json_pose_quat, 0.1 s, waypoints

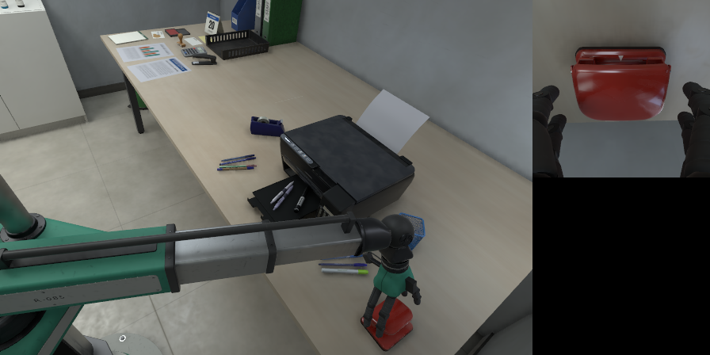R 864 236 68, 29 -29 -91, 71 70 0, 126, tips 18 -74 147, 18 74 147, -18 74 147, -18 -74 147. Camera 543 -143 816, -8 71 -70, 98 19 9
{"arm": {"position": [0.864, 0.236, 0.068], "rotation": [0.191, 0.377, 0.903, -0.078], "gripper": 0.126, "thumb": [0.018, -0.074, 0.147], "index": [0.018, 0.074, 0.147], "middle": [-0.018, 0.074, 0.147], "ring": [-0.018, -0.074, 0.147]}}

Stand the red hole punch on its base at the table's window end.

{"arm": {"position": [0.864, 0.237, 0.116], "rotation": [0.188, 0.377, 0.904, -0.077], "middle": [-0.018, 0.075, 0.147], "ring": [-0.018, -0.074, 0.146]}}
